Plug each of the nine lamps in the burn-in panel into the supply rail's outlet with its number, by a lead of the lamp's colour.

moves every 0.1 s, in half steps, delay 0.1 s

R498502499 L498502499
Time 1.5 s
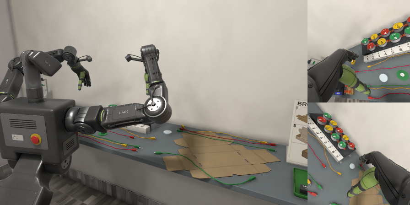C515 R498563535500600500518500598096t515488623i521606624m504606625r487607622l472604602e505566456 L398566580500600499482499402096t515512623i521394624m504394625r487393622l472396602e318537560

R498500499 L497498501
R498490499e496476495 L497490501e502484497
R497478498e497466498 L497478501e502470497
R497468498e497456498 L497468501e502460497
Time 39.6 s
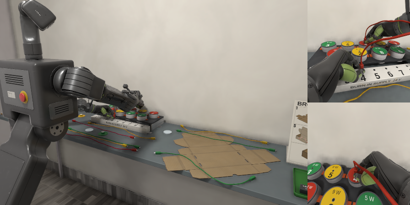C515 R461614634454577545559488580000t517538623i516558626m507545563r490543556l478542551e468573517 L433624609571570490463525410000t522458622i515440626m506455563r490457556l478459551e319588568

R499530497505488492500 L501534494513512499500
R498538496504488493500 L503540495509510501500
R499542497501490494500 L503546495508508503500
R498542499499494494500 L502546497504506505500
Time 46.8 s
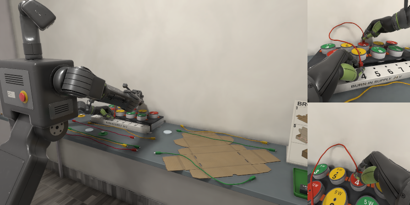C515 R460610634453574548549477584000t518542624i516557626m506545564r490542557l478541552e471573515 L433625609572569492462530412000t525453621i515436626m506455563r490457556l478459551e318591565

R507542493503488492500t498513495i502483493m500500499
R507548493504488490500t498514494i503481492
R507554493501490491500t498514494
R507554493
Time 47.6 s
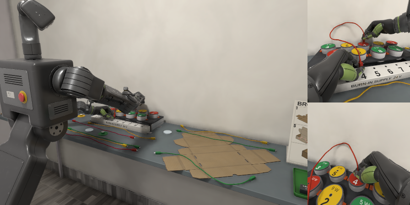C515 R460610634452573549539468586000t521546622i517558626m506545563r490543556l479541551e468575515 L432625609572569493462530412000t525452621i515436626m506455563r490457556l478459551e318591565

R500526496483514508500
R500520496485516509500
R503520495490510505500
R503522495
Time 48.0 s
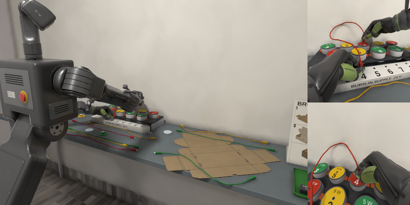C515 R460610634453574548549476584000t519545623i516557626m506545563r490543556l479541551e471573515 L433625609572569492462530412000t526452621i515436626m506455563r490457556l478459551e318591565

hold
hold
R502506497498500499500t498510496i503483494 L503510495499500502500t496476486i508540480
R499492497500500500500t497501499i501491497m500498503r500499502l500500502 L503504495t495483491i506533486m500500499l500499500
R500490500t496490501i499502499m500499508r500499505l500499503 L503500495t494488494i505527490
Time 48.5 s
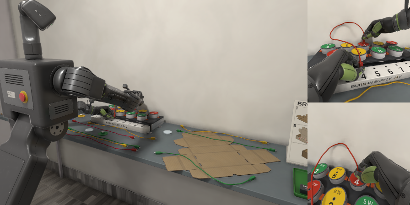C515 R460610634453574548549477584000t519545623i517557626m506545563r490543556l479541551e472573515 L433625609572569492462530412000t525453621i515436626m506455563r490457556l478459551e318591565

Rt496486501i498508500r500498505l500498505 L503498495500500500500t494491496i504523493
R500496496t496486501i498509500m500500505 Lt494492497i503518494
Rt499491501m500500502r500500502 Lt495492497i502515495
Rt500497500i499502500m500500502r500500502l500500502 Lt496493497i502513496m500500501
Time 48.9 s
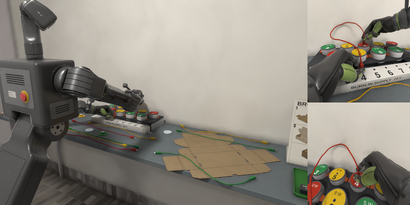C515 R460608635453574548549477584005t515532624i516562625m506544571r490541561l478539556e473573514 L433624609572569492462530412000t523457623i515438627m507455562r490457556l478458551e318591565

Rm500500502 Lt497493498i502512497
Rm500500502r500500502 Lt497494498i502511497
Rm500500502r500500502l501500502 Lt497495498
Lt497495498
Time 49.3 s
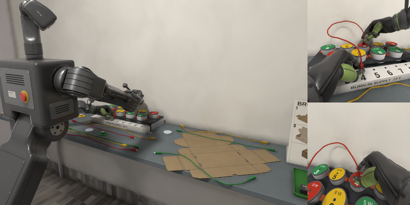C515 R460608634453574548549477584009t515530624i515564625m506544573r490541563l478539558e473573514 L433624609572569492462530412000t522458623i515438627m507455563r490457556l478458551e318591565

Rr500499501 Li501510497
Rr500499501 L502504497t498497499i501507498
L504502498t499499500i500501500
L504498500t500501500i500498500
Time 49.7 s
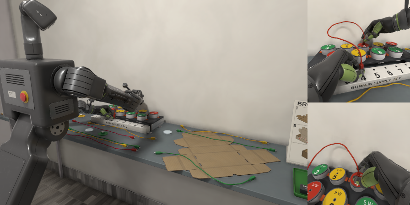C515 R460608634453574548549477584009t515530624i515564625m507544574r490541565l479539559e473573514 L433624609572569492462530412000t522459623i515438626m507455563r490457556l478458551e318591565

L506496501t500503500i500496500
L506496501t499506500i499495499m500500501r500501501l500501501
L504494500496496502500t496508500i500498499m500502504r500502503l500502503
L503490499490492505500t494508501i500501500m500503505r500504505l501503504
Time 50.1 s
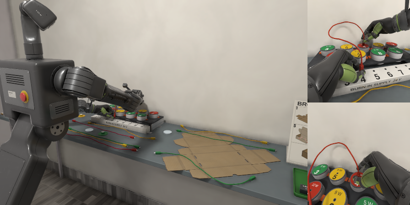C515 R460608634453574548549477584009t515530624i515564625m507544574r490540566l479539559e473573514 L434623609572569492462529412003t522463623i515435626m507455563r490457556l478458551e318590566

L503486499482490505500i500502500m500500505r500502506l500501504
L502484501479488508500t497502501m500500504r500500504l500500502
L501484498479488508500r500500502l500500502
L501486498481490507500m500500502r500500502e508472524
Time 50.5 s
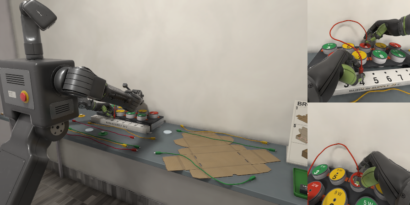C515 R460608634453574548549477584009t515530624i515564625m507544574r490540566l479539559e473573514 L434620610569571489468516407010t516471624i515435626m507456569r490460562l478460555e320587569

L503490499484492507500t499500500m500500502r500500502l501500502
L503492499487494506500m500500502r500500502
L502494497491496504500m500500502r500500502l500500502
L501496498494496501500m499500502
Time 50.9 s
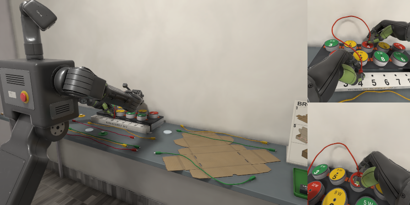C515 R460609634453574548549477584009t515530624i515564625m507544574r490540566l479539559e473573514 L434617610566573484473503404009t515470625i515435626m507457571r490460565l479460557e321583572

Lm499500502
Lm500500502l501500501
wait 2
Lt500494500i501506500
L501502498
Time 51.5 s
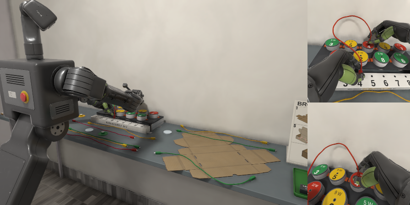C515 R460608634453574548549477584009t515530624i515564625m507544574r490540566l479539559e473573514 L434617610566573483475500403009t515470625i515435626m507457574r490460566l479460559e322583573

Li501506500
L501502498t500495500i501506500
Lt500495500i501506500
Lt500495500i501506500
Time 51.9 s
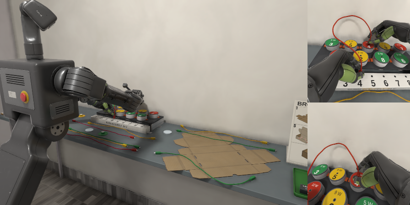C515 R460608634453574548549477584009t515530624i515564625m507544574r490540566l479539559e473573514 L434617610566573483475500403000t515464625i516442626m507457574r490460566l479460559e322583573

L499502497t500496498i500505498
L499504494502502501500t501488496i502513496m500500498r500500498l500500498
L497510493504504500500t501482494i503518493m500500497r500500497
L495514492506508499500i503518493m500500497l500500497
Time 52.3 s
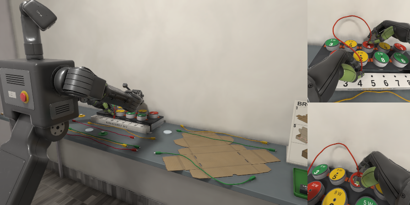C515 R460608634453574548549477584009t515530624i515564625m507544574r490540566l479539559e473573514 L434617610566573483474501403000t515463625i516445626m507457574r490460566l479460559e322583573

L495520492508510498500t501481493i503519492m500500497r500500497
L496526495508508498500m500500497r500500497l501500498
L495530497506506501500i503518493m500500497l501499498
L495530497505506503500m500500497r500500497l501499498
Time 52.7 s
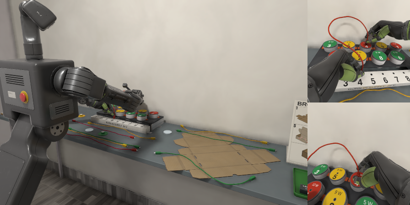C515 R460608634453574548549477584009t515530624i515564625m507544574r490540566l479539559e473573514 L434617609567572483468507405000t517462625i516446626m507457570r490460562l479460556e320583572

L497530498
Lm500500497r500500497l500500498
hold
Lm500500497r500499498l500500498
